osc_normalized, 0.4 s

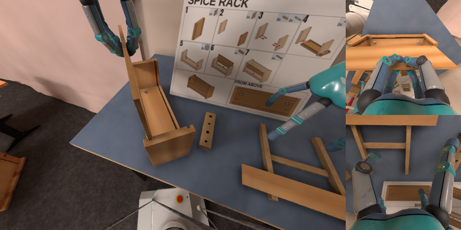R 271 -291 102, 0 0 -100, 93 37 0, 114, tips 0 -64 123, 92 0 112, 0 63 123, -90 0 114. L 405 67 210, 2 -4 -100, 52 86 -2, 5, tips 0 8 121, 9 0 122, 0 -10 123, -10 0 122. Base. Head -5 52. Camera 151 -7 310, 61 -5 -79, -9 -100 0

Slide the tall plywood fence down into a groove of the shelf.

[0.000, 0.000, 0.000, 0.000, 0.000, 0.000, -0.82, 0.000, 0.000, 0.000, 0.000, 0.000, 0.000, 0.000, 0.000, 0.000, 0.000, 0.000, 0.000, -0.006, -0.005, -0.031, -0.001, 0.016, -0.007, 1.00, 0.000, 0.000, 0.000, 0.000, 0.000, 0.000, 0.000, 0.000, 0.000, 0.000, 0.000, 0.000, 0.000, 0.000, 0.000, 0.000, 0.000]
